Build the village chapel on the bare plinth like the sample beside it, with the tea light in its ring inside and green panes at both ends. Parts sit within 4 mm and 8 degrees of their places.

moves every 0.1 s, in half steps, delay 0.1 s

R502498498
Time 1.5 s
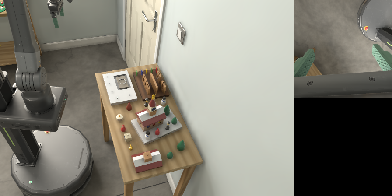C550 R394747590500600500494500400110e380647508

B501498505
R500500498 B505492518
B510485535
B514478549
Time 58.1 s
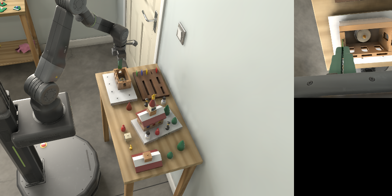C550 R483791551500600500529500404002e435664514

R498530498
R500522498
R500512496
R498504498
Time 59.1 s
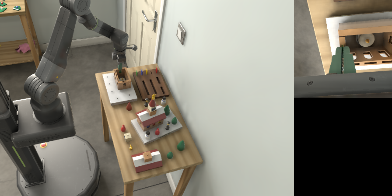C550 R483798551500600500529500404002e437666517

hold
hold
hold
R502486498
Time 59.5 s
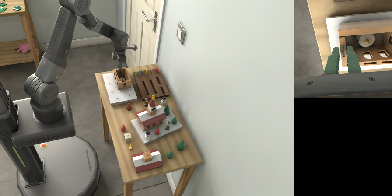C550 R483798551500600500529500404014e437666517

R506466498
R520462500500482500503
R536476503500448500500
R542492503500424500500
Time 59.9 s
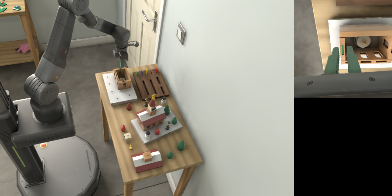C550 R488791552500600500546500411017e437665515

R538502501500416500500
R534508501500414500500
R532510504502412500500
R530512502502412500500
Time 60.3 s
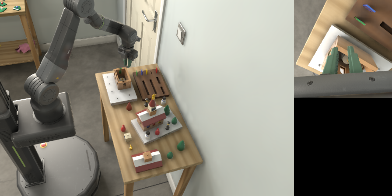C550 R496793553499600500590501457017e443669516

R530510502500414498500
R534514501500418498500
R542522503500426500500
R542530505500446500500
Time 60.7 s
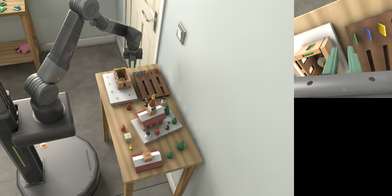C550 R504797554499600500598501518017e449674518

R534536503502474500500
R520530500
hold
R500500498500502498500
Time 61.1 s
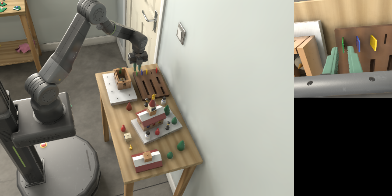C550 R510803555499600500596501529017e453679521

hold
hold
R498510498
R498520498500502500500
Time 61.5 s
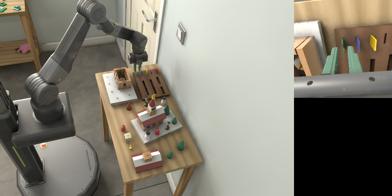C550 R510803555500600500596500528017e453679521

R498520498
R500512498500502500496
R500506498
R500502498502500500496
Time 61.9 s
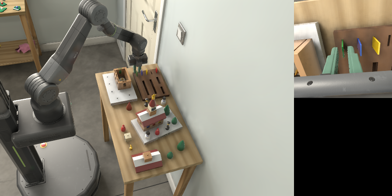C550 R510808555500600500596500527016e455681522

R498498498502500500496
R498498498500500500496
hold
R500498498500500500497
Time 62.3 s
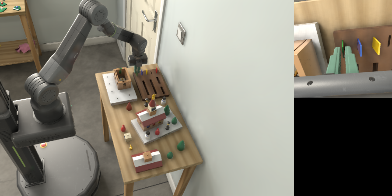C550 R509808555500600500596500527008e455681522

hold
R498494498500500500497
R498470496
R496442494500502500500
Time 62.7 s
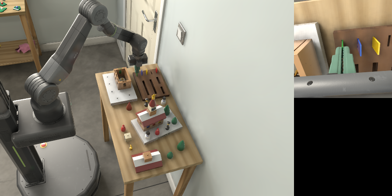C550 R509805555499600500596501527002e454680521

R489422483500520498505
R482418469500540500500
R477434460500564500500
R475456458500584500500
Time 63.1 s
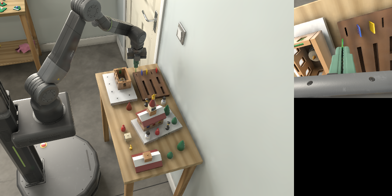C550 R506789549500600500600500498002e447669513

R473472458500592500500
R475480456500594502500
R475484456500594502500
R470486454500592500500
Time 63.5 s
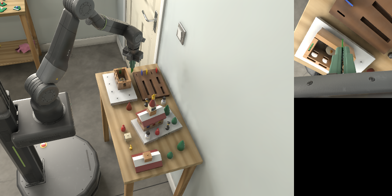C550 R501785541500600500580500440002e443664508

R464488445500586500500
R461492439500576500500
R466504444500546500500
R475516458498516500500
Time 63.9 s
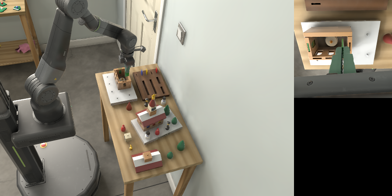C550 R493784528500600501530501405002e437657499

R484514477
R493504492500500500500
hold
R500498498
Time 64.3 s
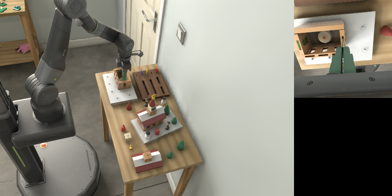C550 R491786525500600500529500404002e437657499

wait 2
R500504500
R500508500
R500508498
R498508498
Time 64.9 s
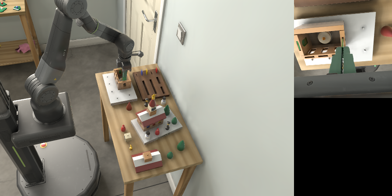C550 R491787525500600500529500404002e438658499

R498508498
R498506498
R500506498
R500506498
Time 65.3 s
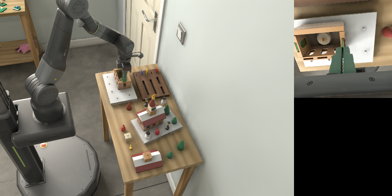C550 R491789525500600500529500404002e439658500

hold
hold
hold
R498512500
R498524500
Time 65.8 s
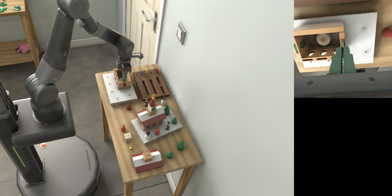C550 R492790525500600500529500404002e439659501

R498532498
R500530498
R500522498
R498512498
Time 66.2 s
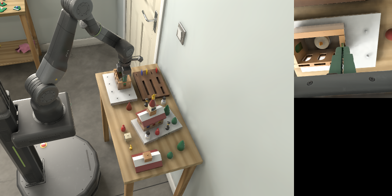C550 R492796525500600500529500404002e443662504

R498504498
hold
hold
R498498498500500500512
hold
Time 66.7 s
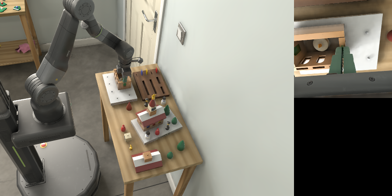C550 R492798525500600500529500404002e443663504

hold
hold
R498494498
R500472496
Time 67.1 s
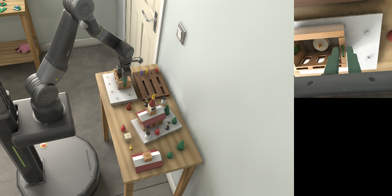C550 R491797525500600500529500404014e443662504

R507444491500500500540
R530428474500500500540
R555428454500500500523
R575452436
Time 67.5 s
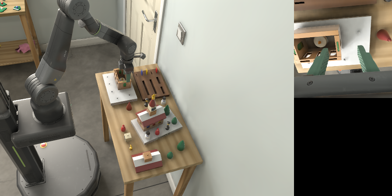C550 R498783520500600500529500404058e440657496

R587476427
R592492423
R592496421
R590498419
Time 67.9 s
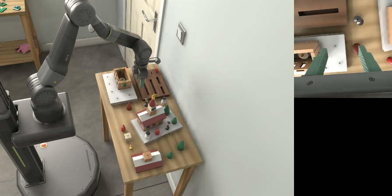C550 R518780503499600500529500404058e450661489

R588498417
R584498413
R579498410
R575498406
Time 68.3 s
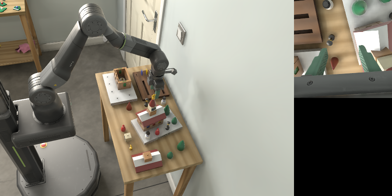C550 R537780484499600500529500404058e463667481

R573498402
R566498399
R562498397
R558498395
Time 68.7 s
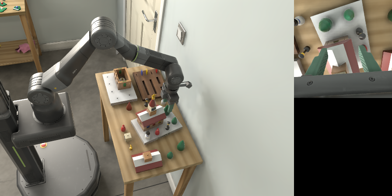C550 R553780462499600500529500404058e473675471

R556500393
R554506394
R552516398
R544544414
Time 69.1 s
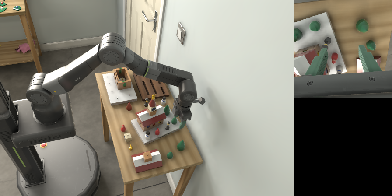C550 R564781441500600500529500404058e480683462

R533568437
R517570467
R503556490
R498528500
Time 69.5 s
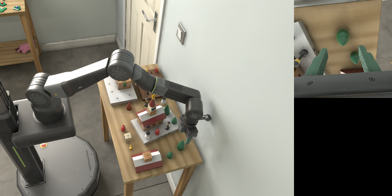C550 R570796430499600500529500404058e490698454

R498506500
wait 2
R498498502
hold
R498498504
R496498504
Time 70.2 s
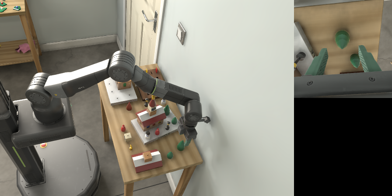C550 R571797429500600500529500404058e490698454

R496498504
hold
hold
hold
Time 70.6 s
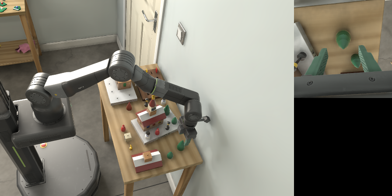C550 R570797430500600500529500404058e490698454

R498528500
R498560500
R498580500
R498576502
